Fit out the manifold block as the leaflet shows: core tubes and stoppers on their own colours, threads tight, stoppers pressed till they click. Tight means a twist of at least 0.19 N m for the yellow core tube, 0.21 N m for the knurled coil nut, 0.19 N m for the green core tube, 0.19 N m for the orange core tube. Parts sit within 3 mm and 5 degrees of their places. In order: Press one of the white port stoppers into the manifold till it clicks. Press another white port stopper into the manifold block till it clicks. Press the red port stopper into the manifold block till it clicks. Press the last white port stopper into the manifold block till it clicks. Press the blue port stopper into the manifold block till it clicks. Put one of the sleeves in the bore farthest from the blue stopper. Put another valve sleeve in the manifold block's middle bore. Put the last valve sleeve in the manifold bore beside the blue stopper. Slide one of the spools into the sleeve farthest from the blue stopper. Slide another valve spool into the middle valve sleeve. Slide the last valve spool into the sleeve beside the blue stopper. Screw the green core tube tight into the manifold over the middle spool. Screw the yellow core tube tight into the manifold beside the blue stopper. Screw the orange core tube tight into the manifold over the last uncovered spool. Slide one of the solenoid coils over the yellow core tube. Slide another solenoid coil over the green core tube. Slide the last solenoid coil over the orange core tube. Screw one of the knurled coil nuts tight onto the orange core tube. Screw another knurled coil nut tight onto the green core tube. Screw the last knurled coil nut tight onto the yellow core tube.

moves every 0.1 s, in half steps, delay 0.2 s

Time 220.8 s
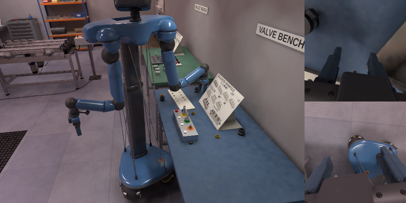C531 R364725526500600500460500592094e435688556 L610722655500600500548500412053e543687619

hold
hold
L505494511500492500500
L513488524500482500500
L527484540500470500500
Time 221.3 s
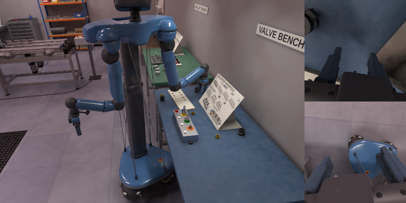C531 R364725526500600500460500592094e435689556 L610722655500600500548500412053e543687619

L541480556500456500500
L554478563500446500500
L564478565500440500500
L573478560500438500500
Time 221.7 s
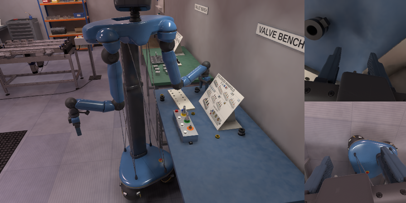C531 R364725526500600500460500592094e435689556 L615719664500600500566500425053e550684625

L580480551502438500500
L585484541502438500500
L587490531500440498500
L582496521500444498500
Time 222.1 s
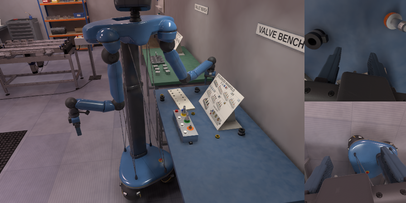C531 R364725526500600500460500592094e435689556 L631714677499600499593501464053e566675636

L575502512502452498500
L556506505502464498500
L536506501500478498500
L516504500500490498500
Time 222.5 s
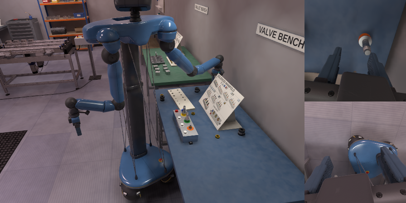C531 R364725526500600500460500592094e435689556 L649713682499600499600501506053e581663642

hold
hold
hold
L502508498
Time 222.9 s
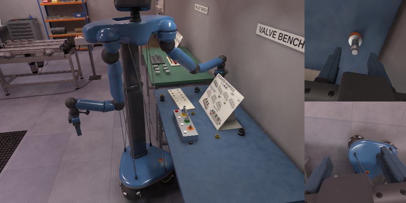C531 R364725526500600500460500592094e435689556 L654714682500600500599500516053e585659643

L502520498
L500534500
L498546500
L500556500
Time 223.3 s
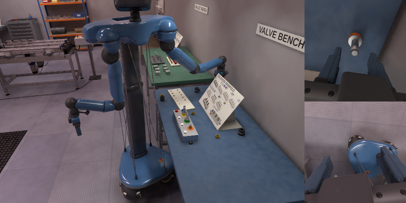C531 R364725526500600500460500592094e435689556 L654716682500600500599500516053e585659643

L500560500
L500554500
L500544500
L500530500
